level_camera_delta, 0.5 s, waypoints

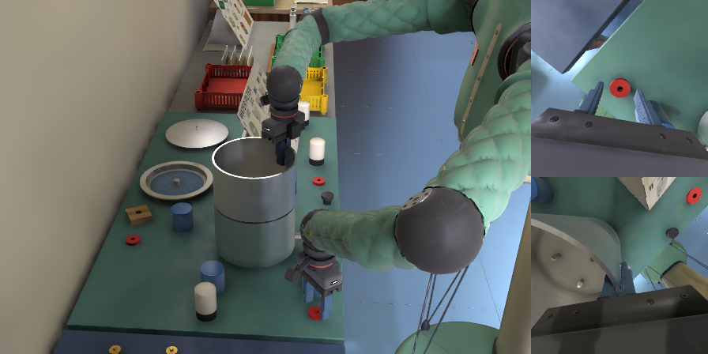R 47 845 1486, 0 100 0, 70 0 71, 6. L 118 1027 1142, 0 100 0, -51 0 86, 55. Base. Camera 1058, 0 52 86, 100 0 0

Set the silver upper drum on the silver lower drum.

R499502499498500502494 L500501500 B500500500
